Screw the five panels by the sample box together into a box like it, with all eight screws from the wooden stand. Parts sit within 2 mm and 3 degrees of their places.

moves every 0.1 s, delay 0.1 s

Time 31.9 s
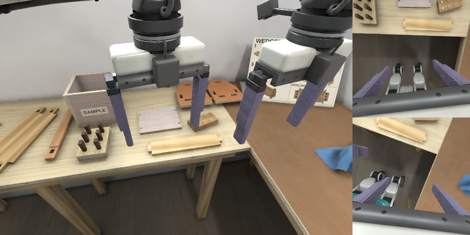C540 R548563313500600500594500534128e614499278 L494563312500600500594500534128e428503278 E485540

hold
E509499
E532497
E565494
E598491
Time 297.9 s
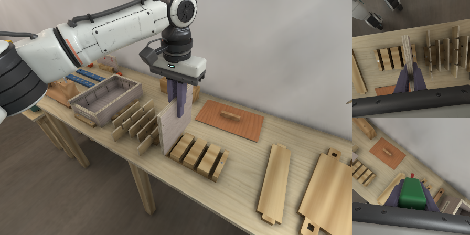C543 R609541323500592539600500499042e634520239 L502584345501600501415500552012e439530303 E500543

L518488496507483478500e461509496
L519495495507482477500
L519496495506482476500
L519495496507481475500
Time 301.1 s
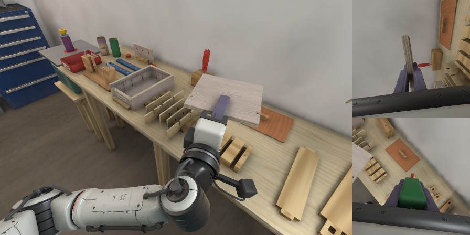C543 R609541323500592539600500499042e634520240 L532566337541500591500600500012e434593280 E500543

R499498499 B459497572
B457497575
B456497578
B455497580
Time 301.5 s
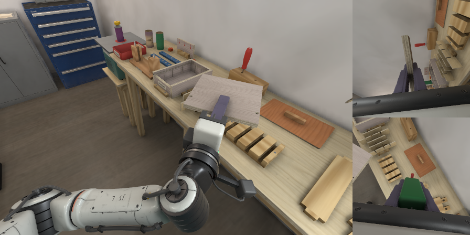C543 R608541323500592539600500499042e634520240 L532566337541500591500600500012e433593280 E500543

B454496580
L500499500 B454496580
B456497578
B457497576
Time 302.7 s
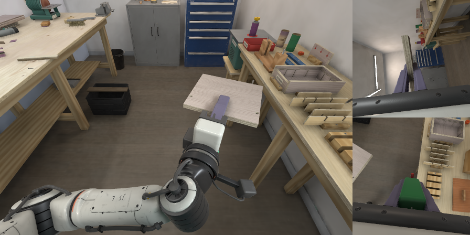C543 R609541323500592539600500499042e634520240 L532566337541500591500600500012e434593280 E500543

B489500519
R500499500 L500500500 B494500510
R501499499 L501499499 B496500503
B491500500
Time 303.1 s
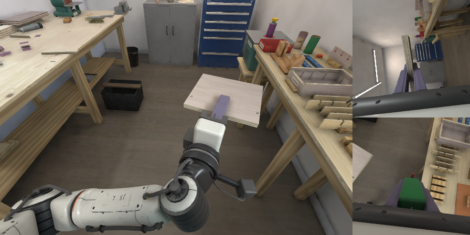C543 R609541323501592539600500499042e634520240 L532566337541499591500600501012e434593280 E500543

B481500500
L500498498 B470500500
B459500500
B451500500
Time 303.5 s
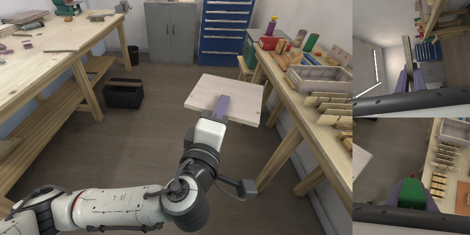C543 R609541323500592539600500499042e634520237 L532566337541500591500600500012e434593277 E500543

B445500500
R500498498 B440500500
B436500500
B434500500
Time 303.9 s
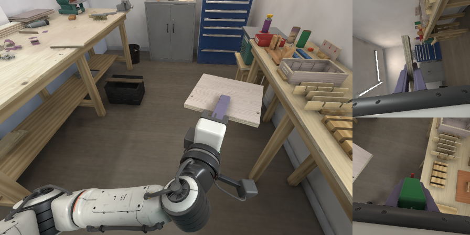C543 R609541323500592539600500499042e634520236 L532566337541500591500600500012e434593276 E500543

B435500501
B437500501
B441500500
B447500500
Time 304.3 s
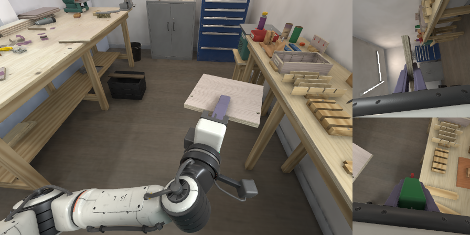C543 R609541323500592539600500499042e634520240 L532566337541500591500600500012e434593280 E500543

B454500500
B462500500
B471500500
B482500500
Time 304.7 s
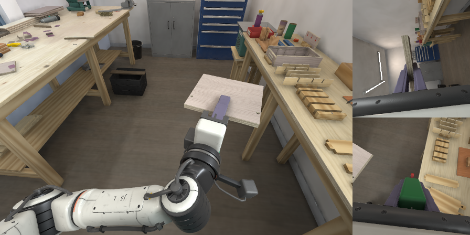C543 R609541323500592539600500499042e634520240 L532566337541499591500600501012e434593280 E500543

B493500500
B499500496
B499500490
B497500482
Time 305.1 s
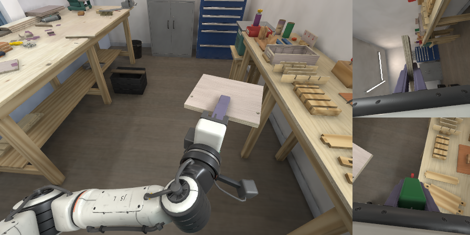C543 R609541323500592539600500499042e634520239 L532566337541500591500600500012e434593280 E500543

B495500474
L501499499 B494500466
R501499499 B493500459
B492500452
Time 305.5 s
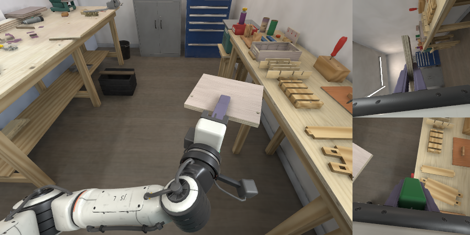C543 R609541323500592539600500499042e634520239 L532566337541500591500600500012e434593280 E500543

B491501446
L500499499 B490501441
L500499499 B489501436
R500499498 B489500431
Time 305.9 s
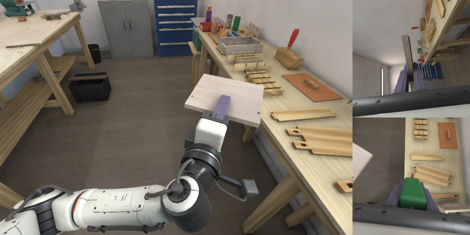C543 R609541323500592539600500499042e635520235 L532566337541500591500600500012e436593281 E500543

B488501426
B488501423
B487501421
B487501420
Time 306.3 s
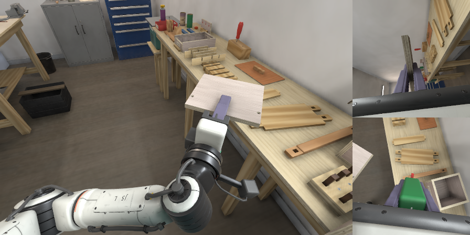C543 R609541323500592539600500499042e634521239 L532566337541500591500600500012e434593280 E500543

B487501419
R500498499 L500499499 B487501419
B487501419
B487501420
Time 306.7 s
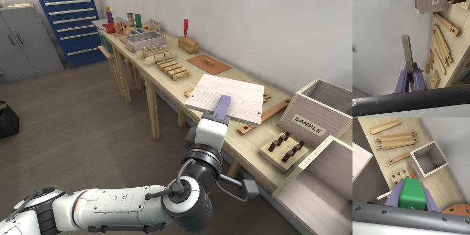C543 R609541323500592539600500499042e634521239 L532566337541500591500600500012e435593280 E500543

B488501423
R499499500 B488501426
B489501429
B489501433
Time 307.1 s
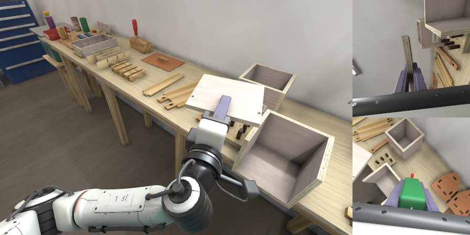C543 R609541323500592539600500499042e634521239 L533566336541500591500600500012e435593280 E500543

L499499500 B490500439
B491500445
R499499500 B492500450
B493500457
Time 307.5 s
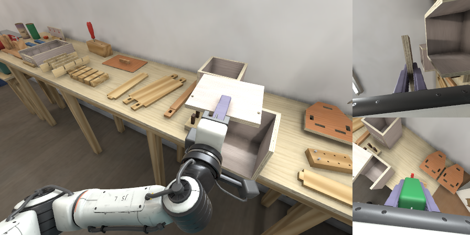C543 R609541323500592539600500499042e634521239 L532566337541500591500600500012e434593280 E500543

B494500464
L499499500 B496501471
R499499501 B497501479
B498500487
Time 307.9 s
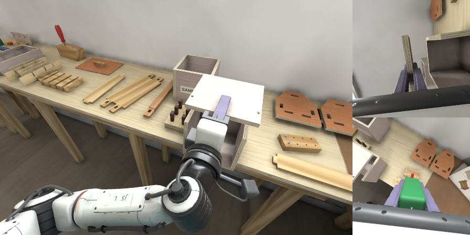C543 R609541323500592539600500499042e634521238 L532566337541500591500600500012e435593280 E500543

L498500500
R499499500
hold
L500499500
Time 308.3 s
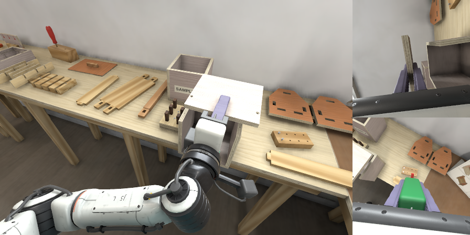C543 R609541323500592539600500499042e634520240 L532566337541500591500600500012e434593280 E500543

hold
hold
hold
L497508506500499499500
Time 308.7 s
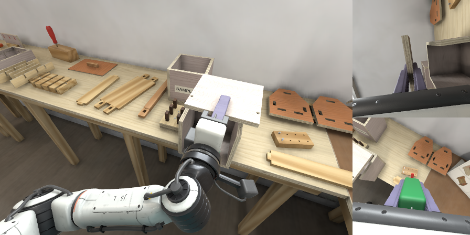C543 R609541323500592539600500499042e634520240 L532566337541500591500600500012e434593280 E500543

L494516512500498499500
L492521515500497500500
L493522513500497500500
L495520508
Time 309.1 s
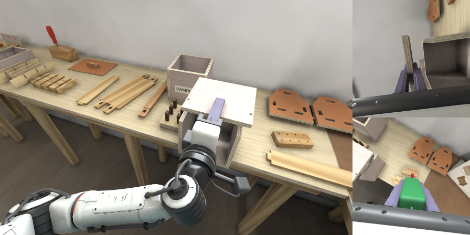C543 R609541323500592539600500499042e634520240 L530571340539500592501600500012e432595278 E500543

L498517503
L499514501
L500512500
L500507500
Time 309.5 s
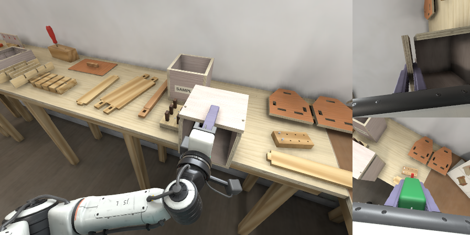C543 R609541323500592539600500499042e634520240 L529580344537500593501600500012e430597275 E500543

hold
hold
hold
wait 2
R497508507497500500500 L500500499501499501500
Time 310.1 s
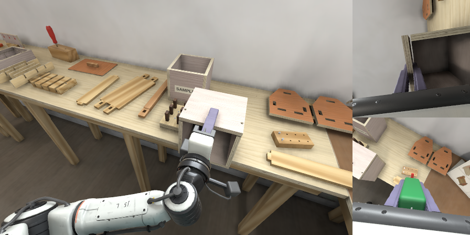C543 R609541323500592539600500499042e634520240 L529582344537500593501600500012e430597275 E500543

R493519516494500500500 L499502500
R490528524492500500500 L499504501
R488533528490500500500 L499505501499500500500
R487535530489500500500 L500505500
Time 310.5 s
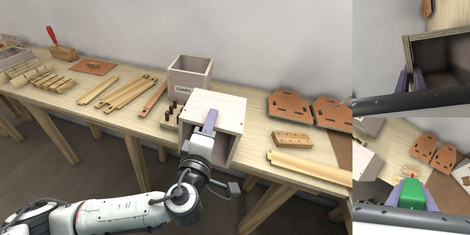C543 R606549329500595531600500499042e632517246 L529583344537500593500600500012e430598275 E500543

R487536531489500500500 L500506500498500501500
R487536532490500500500e475493541
R488535531490500499500e472497541
R489533528491500499500e471503540
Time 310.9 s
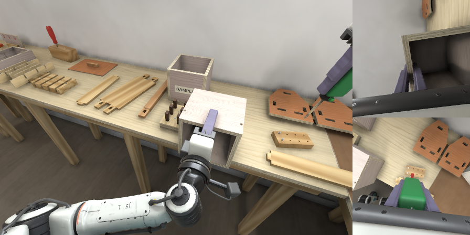C543 R601563341500599516600501499042e623514264 L529583344536500593500600500012e431598275 E500543

R490530524492500500500e472507535 L500506500
R494525516495500500500e481508523
R497521509498500500500e491508511
R499517503e499507504 Le499498503
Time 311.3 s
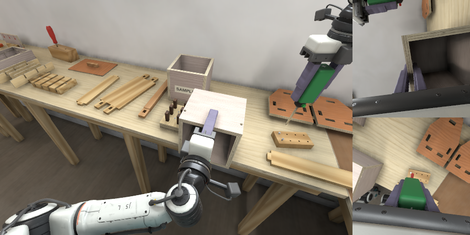C543 R597579353500600501600500499042e611517279 L529584344536500593500600500012e431598274 E500543

R500514501e502505500
R500508500
hold
hold
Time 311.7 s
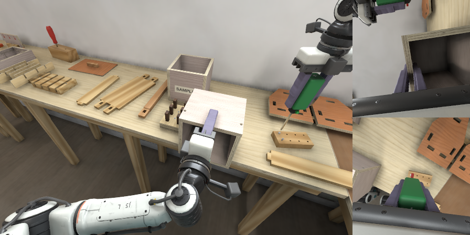C543 R596585354500600501600500499042e611519280 L529584344536500593500600500012e430597275 E500543

hold
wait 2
R500499501
hold
hold
